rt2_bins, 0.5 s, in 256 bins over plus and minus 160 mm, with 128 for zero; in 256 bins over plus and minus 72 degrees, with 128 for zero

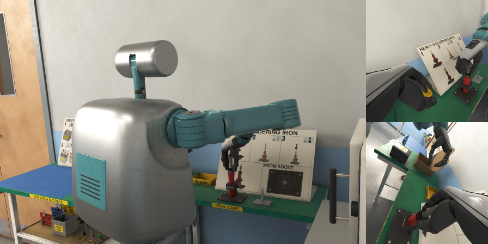R 477 -32 139, 1 0 -100, 14 99 0, 23, tips 14 26 125, 21 66 126, 4 61 126. L 416 167 199, 7 -50 -86, -100 0 -8, 21, tips 15 -29 124, 21 -65 126, 4 -65 125. Base. Camera -626 -941 586, 67 72 -17, 72 -69 -7

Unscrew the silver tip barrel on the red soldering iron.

0 129 128 128 127 128 203 241 128 135 126 128 122 126 129 130 127 128 128 128 128 128 128 199 128 128 128 128 128 128 128 128 128 128 128 128
